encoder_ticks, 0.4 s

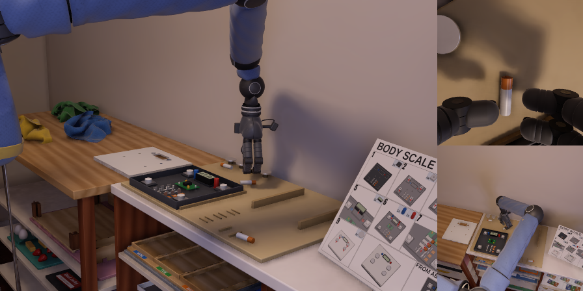R joints 100 19 -126 82 -60 14 -86, 867 -123 57, -2 -2 -100, -51 -86 3, 20, tips 0 -22 159, 15 20 160, -15 21 160. Torso joints 805. Base. Camera -240 -1405 588, 59 77 -26, 80 -61 2
3188,2263,612,2982,1363,2206,1074,20,0,-22,159,15,20,160,-15,21,160,805,0,0,2048

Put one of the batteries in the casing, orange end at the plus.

3180,2261,612,2978,1366,2199,1069,20,0,-22,159,15,21,160,-15,21,160,805,0,0,2048
